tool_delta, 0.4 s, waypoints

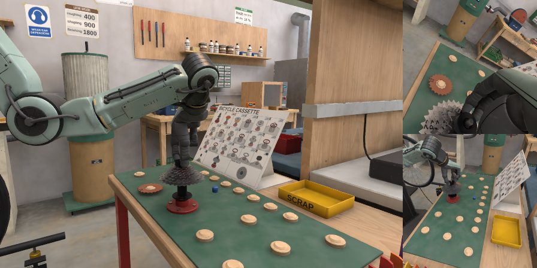R -53 196 695, 0 100 0, -24 0 97, 32, tips 19 32 148, 31 83 150, 8 82 149, -13 49 76. Base. Camera 340, 0 18 98, 100 0 0

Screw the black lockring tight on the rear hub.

R501501500500500576485t503523494i498488497m500488497r500501495 B500500500
